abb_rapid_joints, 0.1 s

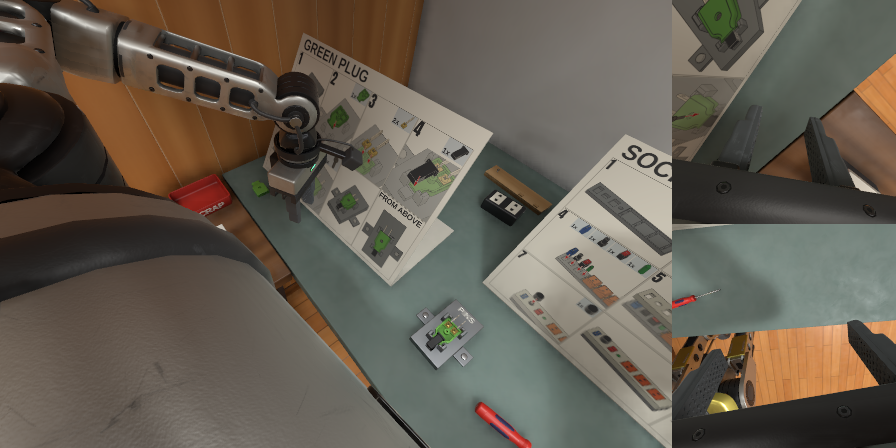R joints 27 105 -4 129 -64 99 -143, 270 -353 1140, 0 0 -100, 0 -100 0, 110. L joints 86 83 -112 120 -104 71 -29, 310 368 887, -4 3 -100, -93 -36 2, 40. Torso joints 465. Base. Head 46 53. Camera 92 53 1330, 42 43 -80, 72 -70 0
T_ROB_R: MoveAbsJ [26.8,105.0,-3.9,129.2,-64.4,99.0,-142.8], vmax, fine, tool0;
T_ROB_R: g_MoveTo 110.0;
T_ROB_L: MoveAbsJ [85.9,83.5,-111.9,120.2,-104.1,70.8,-29.1], vmax, fine, tool0;
T_ROB_L: g_MoveTo 40.1;
Set_torso [464.9];
Set_base [0.0,0.0,0.0];
Set_head [45.7,52.7];

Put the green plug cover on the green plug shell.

T_ROB_R: MoveAbsJ [26.7,105.0,-3.8,129.2,-64.4,99.0,-142.8], vmax, fine, tool0;
T_ROB_L: MoveAbsJ [85.5,88.8,-110.5,114.1,-101.6,69.5,-51.1], vmax, fine, tool0;
